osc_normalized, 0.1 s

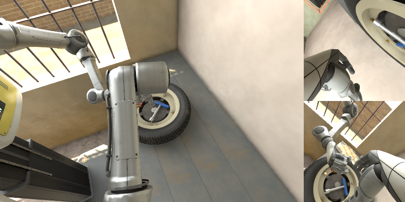R 557 -85 315, 6 5 -100, 5 100 5, 85, tips 10 1 134, 24 101 136, 6 102 135, -12 102 132. L 564 26 234, 98 11 18, -12 99 4, 16, tips 16 -28 122, 18 -73 123, 7 -47 80, -11 -44 72. Base. Camera 481 -449 768, 15 58 -80, 91 -40 -12

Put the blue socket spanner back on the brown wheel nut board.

[0.022, -0.139, -0.026, -0.008, 0.019, -0.078, -0.64, 0.000, 0.000, 0.000, 0.000, 0.000, 0.000, 0.000, 0.000, 0.000, 0.000, 0.000, 0.000, 0.023, -0.014, -0.027, -0.045, 0.186, 0.064, 0.73, 0.000, 0.000, 0.000, 0.000, 0.000, 0.000, 0.000, 0.000, 0.000, 0.000, 0.000, 0.000, 0.000, 0.000, 0.000]
